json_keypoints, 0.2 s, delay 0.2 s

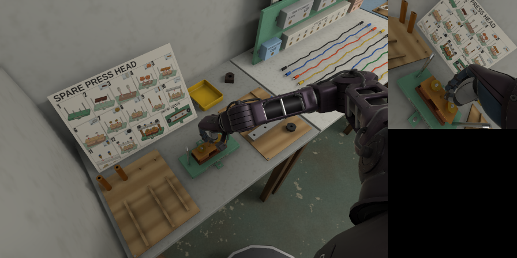R 419 -314 98, 1 0 -100, 97 -23 1, 6, tips 12 28 104, 20 43 105, 5 49 105, -8 35 49, -18 35 45. Base. Camera 245 63 741, 30 -50 -81, -90 -44 -6
{"arm": {"points": [417.6, -314.2, 217.5, 406.1, -311.2, 97.4, 431.2, -317.2, 97.6], "thumb": [12.5, 27.7, 104.5], "index": [19.8, 43.3, 105.4], "middle": [5.4, 48.9, 105.5], "ring": [-8.2, 35.2, 48.8], "little": [-17.7, 34.6, 44.5]}, "base": [0.0, 0.0, 0.000]}

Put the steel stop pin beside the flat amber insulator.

{"arm": {"points": [416.6, -313.5, 207.4, 407.9, -311.3, 87.3, 427.4, -316.0, 87.5], "thumb": [12.4, 34.5, 102.5], "index": [19.1, 42.0, 104.6], "middle": [5.1, 43.1, 102.8], "ring": [-8.3, 35.1, 48.8], "little": [-18.1, 34.6, 43.9]}, "base": [-0.1, 0.1, 0.000]}
